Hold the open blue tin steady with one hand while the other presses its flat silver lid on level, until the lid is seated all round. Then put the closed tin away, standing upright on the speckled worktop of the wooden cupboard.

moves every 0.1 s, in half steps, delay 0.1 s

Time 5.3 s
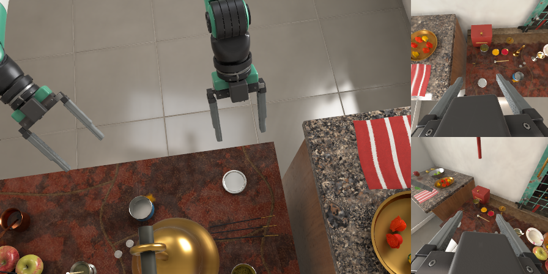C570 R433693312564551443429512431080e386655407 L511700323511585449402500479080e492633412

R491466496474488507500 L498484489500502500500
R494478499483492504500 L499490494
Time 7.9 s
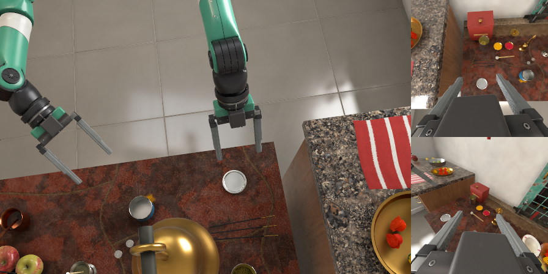C570 R432721312566546441433500426080e385687408 L511731322511585449402500480080e492661410

R500548500e500548500 L500548500e500548500
R500548500e500548500 L500548500e500548500
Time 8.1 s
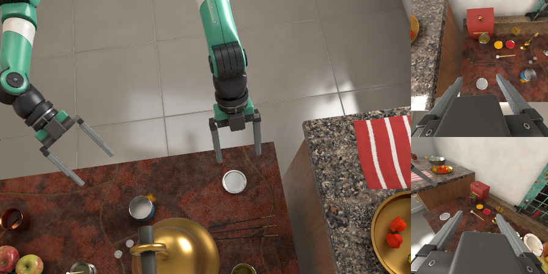C570 R432724312566546441433500426080e386689409 L511734322511585449402500480080e492663410

R500546500e500548500 L500546500e500550500
R500546500e500548500 L500546500e500550500
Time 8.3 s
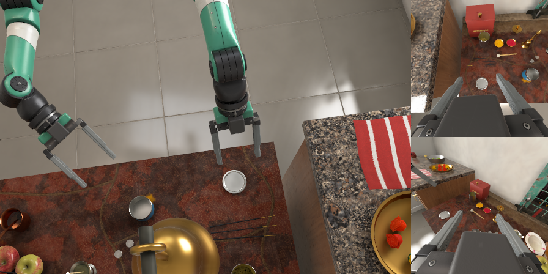C570 R432729312566546441433500426080e386693408 L511738322511585449402500480080e492668410

R500548500e500548500 L500546500e500548500
R500548500e500548500 L500548500e500548500
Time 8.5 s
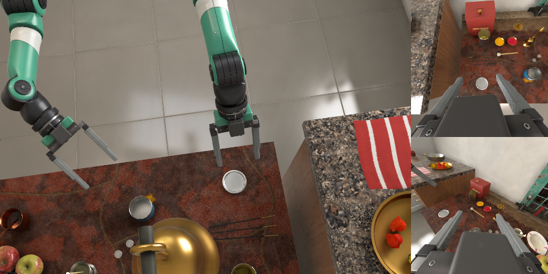C570 R432733312566546441433500426080e386698408 L511742322511585449402500480080e492672411

R500548500e500548500 L500546500e500548500
R500546500e500548500 L500548500e500548500
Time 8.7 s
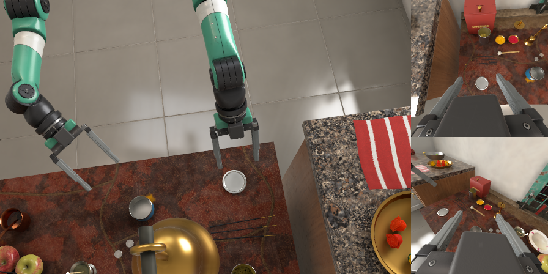C570 R432737312566546441433500426080e386702408 L511747322511585449402500480080e492676411

R500550500e500548500 L500550500e500546498
R500550500e500548500 L500550500e500546498
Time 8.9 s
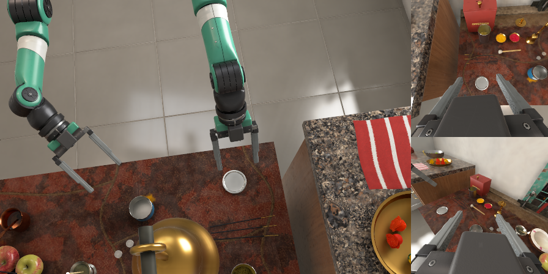C570 R432742312566546441433500426080e386706409 L511751322511585449402500480080e492681411

R500550500e500548500 L500548500e500546500
R500546500e500548500 L500546500e500548500
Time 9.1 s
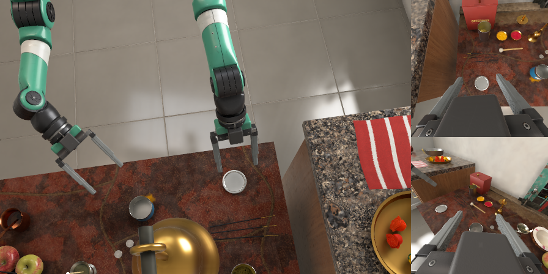C570 R432747312566546441433500426080e386713408 L511757322511585449402500480080e492687410

R500546500e500548500 L500546500e500550500
R500548500e500548500 L500548500e500548500
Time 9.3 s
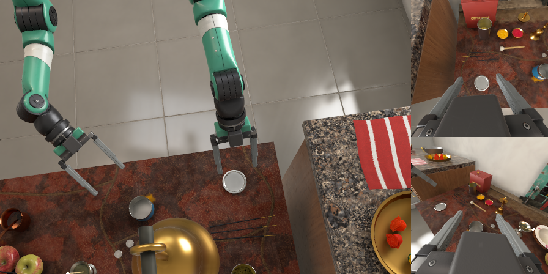C570 R432752312566546441433500426080e386717408 L511761322511585449402500480080e492692410

R500548500e500548500 L500548500e500548500
R500546500e500548500 L500546500e500548500
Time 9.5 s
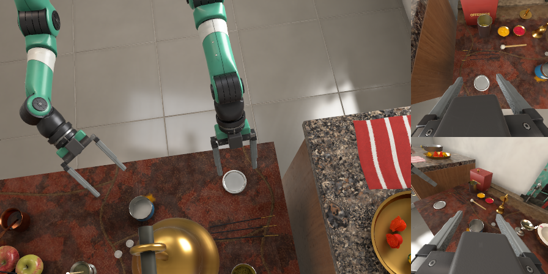C570 R432756312566546441433500426080e386722408 L511766322511585449402500480080e492696410

R500546500e500548500 L500546500e500548500
R500548500e500548500 L500548500e500548500
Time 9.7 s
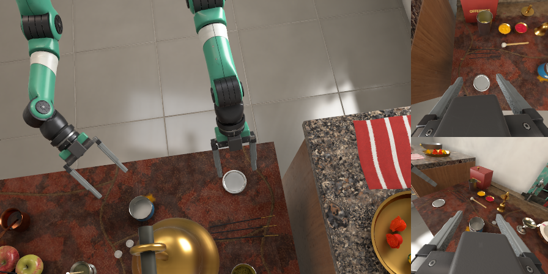C570 R432759312566546441433500426080e386724408 L511769322511585449402500480080e492698410

R500548500e500548500 L500550500e500548500
R500548500e500550500 L500548500e500548500
